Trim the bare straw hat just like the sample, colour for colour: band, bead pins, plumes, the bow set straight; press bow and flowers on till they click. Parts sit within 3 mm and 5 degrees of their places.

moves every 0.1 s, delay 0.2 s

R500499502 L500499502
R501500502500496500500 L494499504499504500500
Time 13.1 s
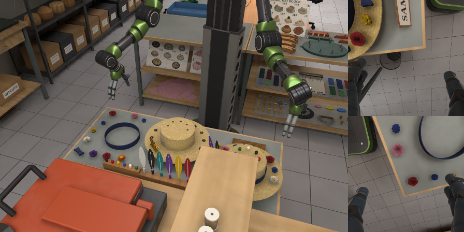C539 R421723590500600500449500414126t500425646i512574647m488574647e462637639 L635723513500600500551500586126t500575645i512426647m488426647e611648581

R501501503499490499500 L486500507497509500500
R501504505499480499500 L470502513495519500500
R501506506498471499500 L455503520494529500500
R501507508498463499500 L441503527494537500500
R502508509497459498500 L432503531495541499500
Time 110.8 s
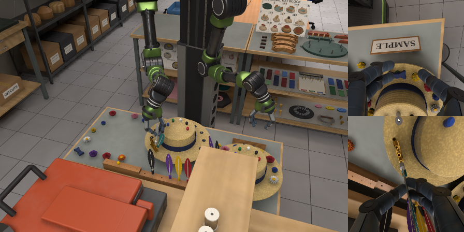C539 R476723501512599491594492534000t500494645i512507647m488509646e469687594 L601727519500600500588500452040t500529646i512472646m488472646e544692600

Rt500508497m500493497
Rt500504499i500496498m500497499
Rt500499500i500501500m500501500
Rt500499500i500502500m500502500
Rt500497500i500503500m500503500
Rt500496500i500504500m500504500
Rt500490500i500509500m500508500
Rt500489500i500509500
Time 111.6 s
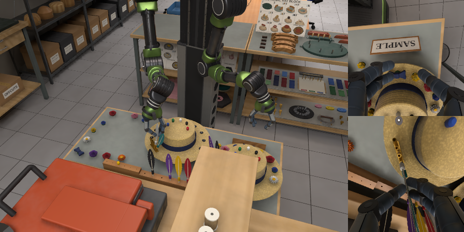C539 R476724501512599491594492534002t500492645i512509647m488512646e469687595 L601727519500600500588500452040t500529646i512472646m488472646e544692600

Rm500504500
hold
Rm500501500
R500494500
R501485498
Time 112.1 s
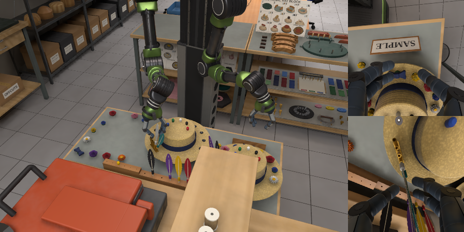C539 R476724501512599491594492534022t500480645i512519647m488518646e469687595 L601727519500600500588500452040t500529646i512472646m488472646e544692600

R503474496
R504465494t500499500i500501500m500501500
R505459493t500498500i500502500m500502500
R504457493
R508459489499498499500
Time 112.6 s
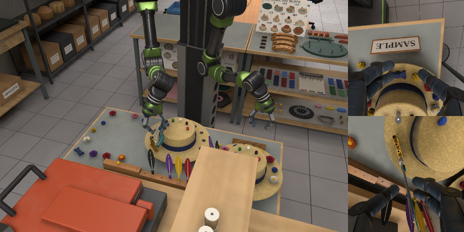C539 R477714499512599491594492534024t500479645i512519647m488520646e471685590 L601727519500600500588500452040t500529646i512472646m488472646e544691600

R513463482499495498500
R522476472497490497500
R530491463496485495500
R537505456494481494500
R540511453492480493500
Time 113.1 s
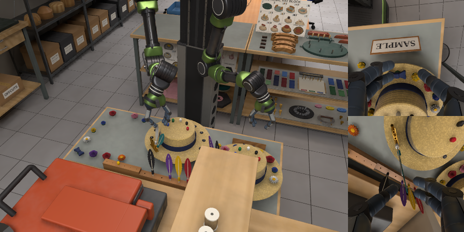C539 R484701490516598490590490543026t500478645i512521647m488521646e474679581 L601727519500600500588500452040t500529646i512472646m488472646e544691600

R541514452491479493500
R541514452490479493500
R540514452490480494500
R539513454490481494500
R532514462491485495500
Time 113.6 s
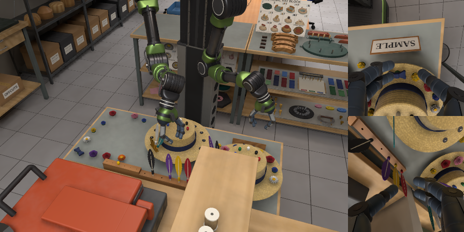C539 R501707469528595486572489568026t500478645i512521647m488521646e477671571 L601727519500600500588500452040t500529646i512472646m488472646e543691601

R522517475493489496500
R512515487
hold
hold
hold
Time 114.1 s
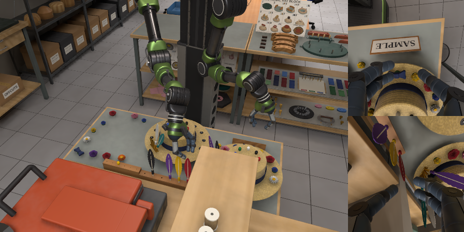C539 R510713458535592484561491579026t500478645i512521647m488521646e479665565 L601727519500600500588500452040t500529646i512472646m488472646e543691601

R500501501
R500509500
R500518500500499500500
R500529500
R500537500
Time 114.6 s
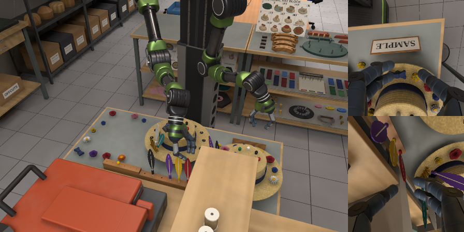C539 R510715458535592483560491579026t500478645i512521647m488521646e480665565 L601727519500600500588500452040t500529646i512472646m488472646e543691601

R500541500
R500542501t500504500i500495500m500497500
R501537501t500505500m500496500
R501531502t500505500i500494500
R500518501t500505500i500494500m500496500
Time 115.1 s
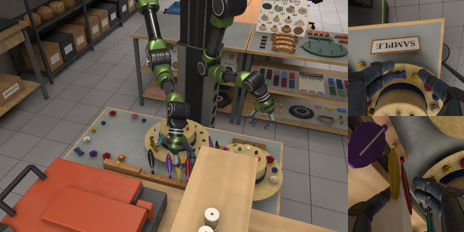C539 R510732457535592484560491580021t500481646i512518647m488519646e480662563 L601727519500600500588500452040t500529646i512472646m488472646e543691601

R500509502t500505500i500494500m500496500
Rt500505500i500494500m500496500
Rt500505500i500494500m500496500
Rt500505500i500494500m500496500
Rt500505500i500494499m500496500
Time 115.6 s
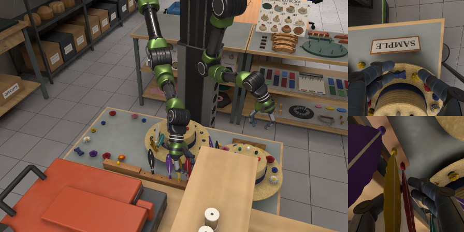C539 R511737457535592484560491580007t500488646i512510647m488514646e481660561 L601727519500600500588500452040t500529646i512472646m488472646e543691601

Rt500505500m500496500
Rt500502500m500496500
Rt500502499m500499500
Rt500506497i500495498m500497498
R499494502t500510495i500492496m500494497
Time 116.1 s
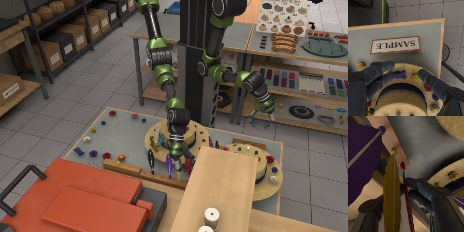C539 R511737457535592484560491580000t500492646i512506647m488510647e481660561 L601727519500600500588500452040t500529646i512472646m488472646e543691601

R499485502t500511495i500491496m500493497
R499475502i500491496
R498468502
R498462507499502499500
R496457516496505496500
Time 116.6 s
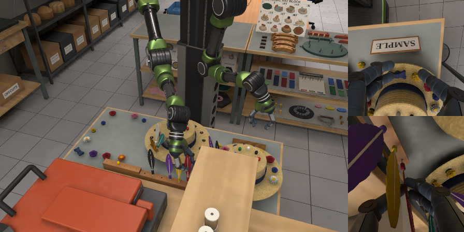C539 R511731457535592483560491580000t500493645i512505647m488510646e480663564 L601727519500600500588500452040t500529646i512472646m488472646e543691601

R494457531494511492500
R491459545492516487500
R487462557492520485500
R481466566495523486500
R474469570500526488500
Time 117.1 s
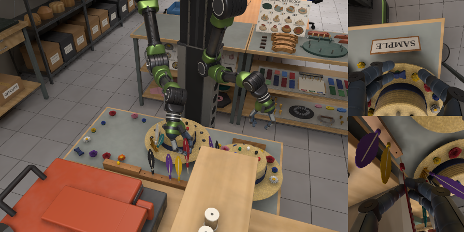C539 R508714469542586470571490570000t500493645i512505647m488510646e476679581 L601727519500600500588500452040t500529646i512472646m488472646e543691601

R467475571506528493500
R460481569511527498500
R451491564514521504500
R444500556513512509500
R439510543511497513500
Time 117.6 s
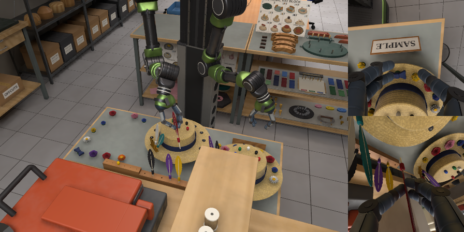C539 R494704497536585460590480539000t500493645i512505647m488510646e470690601 L601727519500600500588500452040t500529646i512472646m488472646e544692600

R441518531508486514500
R453521519505484512500
R469521511503488508500
R485515505
R494509502
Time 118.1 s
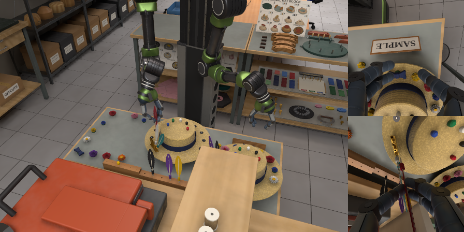C539 R473710510525593473588490547000t500493645i512505647m488510646e465693611 L601727519500600500588500452040t500529646i512472646m488472646e544692600

R499504502500499501500
hold
hold
hold
R500500501500501500500
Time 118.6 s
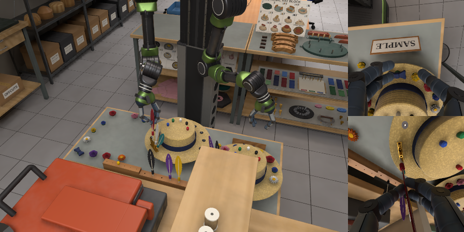C539 R471713510524594474586492550000t500493645i512505647m488510646e464693612 L601727519500600500588500452040t500529646i512472646m488472646e544692600

R500500500501505499500
R500500500502509498500
R500500500502512498500
R501501500502512498500
R501502500
R501504500501505499500
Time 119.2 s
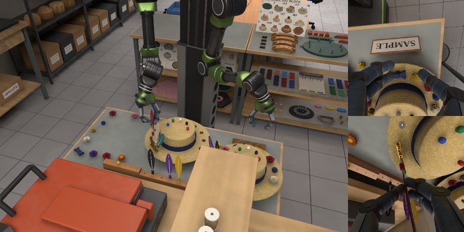C539 R471713510523594474591489539000t500493645i512505647m488510646e465693610 L601727519500600500588500452040t500529646i512472646m488472646e544692600

R500505501
R500506501
R500507501
R500507502
R500507502
